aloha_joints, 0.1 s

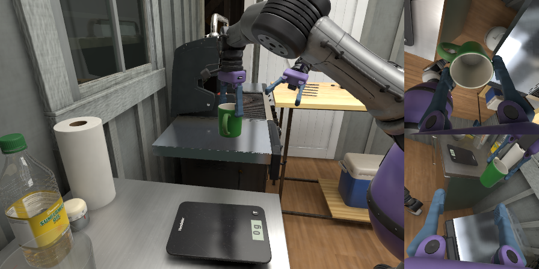R joints 89 16 -79 79 -50 55 -65, 492 121 219, -20 85 -49, 91 34 22, 100. L joints -40 137 40 88 125 -82 111, 514 346 208, 0 1 -100, 99 -10 0, 81. Torso joints 240. Camera -59 832 436, 77 -51 -39, -56 -83 -2
[-0.693, 2.399, 0.693, 1.540, 2.179, -1.433, 1.940, 0.81, 1.552, 0.271, -1.379, 1.377, -0.869, 0.963, -1.142, 1.00, 0.240]

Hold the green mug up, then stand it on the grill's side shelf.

[-0.787, 2.467, 0.827, 1.524, 2.161, -1.445, 2.037, 0.71, 1.484, 0.280, -1.375, 1.391, -0.867, 0.834, -1.100, 1.00, 0.240]
